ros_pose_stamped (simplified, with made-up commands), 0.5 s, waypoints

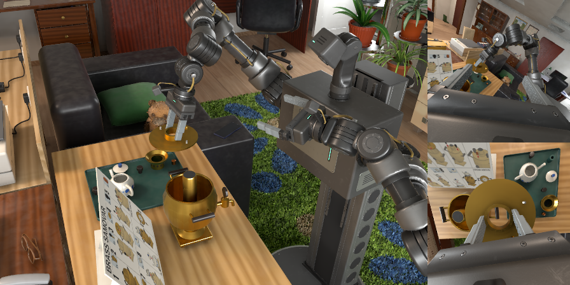R 512 -244 325, 28 -1 -96, -4 -100 0, 56. L 362 60 503, 25 -97 -7, -93 -26 28, 110. Base. Camera 1052 829 1094, -45 -70 -56, -84 54 1
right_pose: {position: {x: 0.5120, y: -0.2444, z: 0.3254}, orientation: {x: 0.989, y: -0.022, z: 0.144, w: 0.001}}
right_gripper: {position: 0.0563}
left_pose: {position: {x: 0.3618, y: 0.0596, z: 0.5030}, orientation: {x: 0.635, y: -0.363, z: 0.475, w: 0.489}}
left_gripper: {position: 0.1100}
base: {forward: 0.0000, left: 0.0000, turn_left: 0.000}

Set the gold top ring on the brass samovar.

right_pose: {position: {x: 0.5297, y: -0.1249, z: 0.3095}, orientation: {x: 0.961, y: -0.234, z: 0.141, w: 0.029}}
right_gripper: {position: 0.0405}
left_pose: {position: {x: 0.3618, y: 0.0598, z: 0.5031}, orientation: {x: 0.635, y: -0.363, z: 0.475, w: 0.489}}
